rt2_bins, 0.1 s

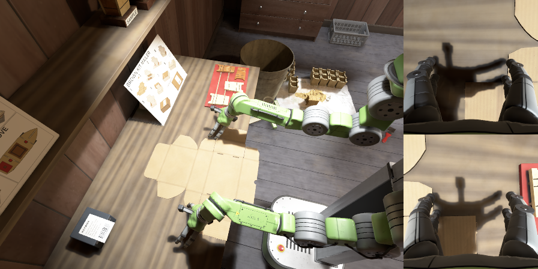R 657 -254 32, 44 -12 -89, 1 -99 14, 126, tips 18 -74 147, 18 74 147, -18 74 147, -18 -73 147. L 652 263 32, 43 13 -89, 1 -99 -14, 126, tips 18 74 147, 18 -74 147, -18 -74 147, -18 74 146. Base. Camera 510 454 996, 17 -54 -83, -96 -27 -3

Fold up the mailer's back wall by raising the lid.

0 128 128 128 128 128 128 0 128 128 128 128 128 128 128 128 128 128 128 127 128 128 128 128 128 128 0 128 128 128 128 128 128 128 128 128 128 128 128 128 128 128
